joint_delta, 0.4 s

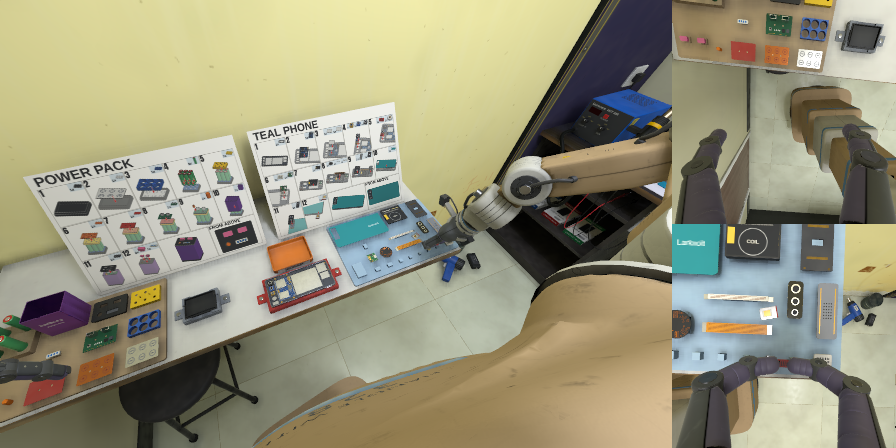R joints 86 84 -126 111 -33 -24 -155, 311 -492 30, 33 -4 -94, -14 -99 0, 7, tips 0 -13 130, 0 11 131. L joints 132 43 -129 124 -67 19 -105, 328 307 236, 0 0 -100, 0 -100 0, 126, tips 0 75 146, 0 -74 147. Torso joints 552. Base. Head -30 50. Camera 83 -41 617, 56 -33 -76, -51 -86 0

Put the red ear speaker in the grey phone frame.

R488350539601390373739493t500502498i500497498 L500500500500500500500500 B500500500
